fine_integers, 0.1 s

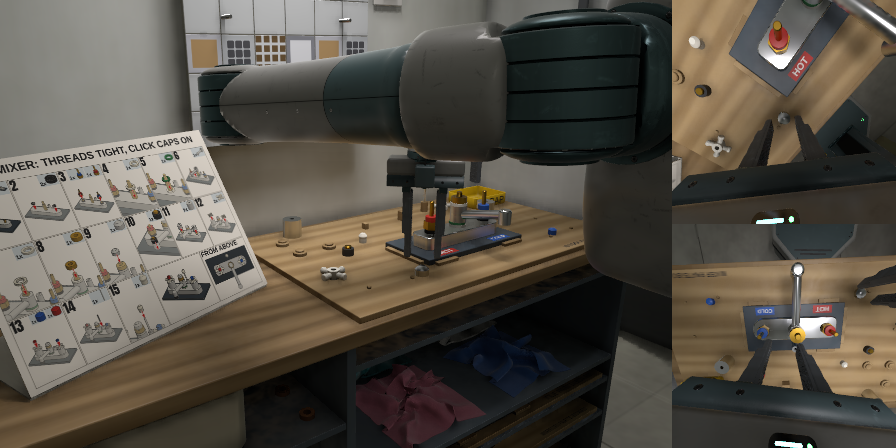R 606 -188 147, 0 0 -100, 13 99 0, 45. L 500 9 60, -1 0 -100, -67 -74 0, 41. Base. Camera -225 639 398, 81 -50 -29, -53 -85 0
60594,-18769,14724,2095,31297,-4,4509,49953,905,5979,29287,-11313,-93,4062,0,0,0

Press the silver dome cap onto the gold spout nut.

61600,-20504,14847,-6262,30789,-101,4509,50079,906,5508,29292,-11315,-12,4062,-7,9,5
